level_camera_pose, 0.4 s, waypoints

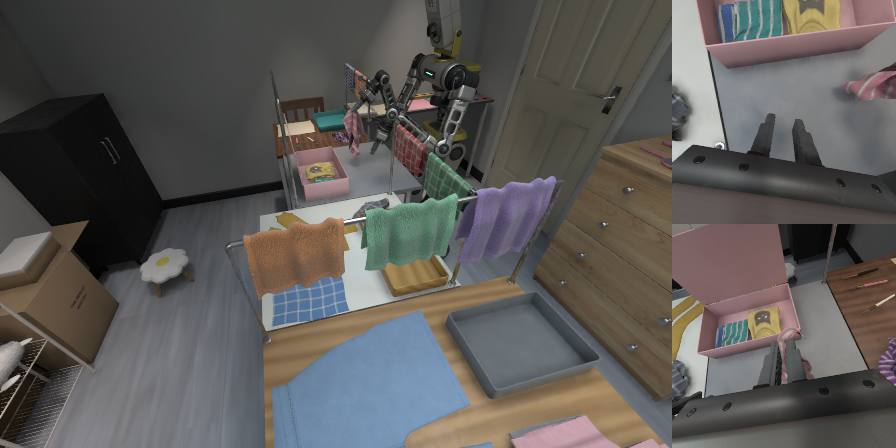R 68 494 1568, -72 67 -14, -20 0 98, 8. L 150 634 1345, -42 91 7, 18 0 98, 26. Base. Camera 1583, -4 64 77, 100 6 0
R517624642428567486480500598008 L538658586458591507518500598026 B500500500

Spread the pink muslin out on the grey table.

R520627633430570485480500598006 L540660586460591509523500597026
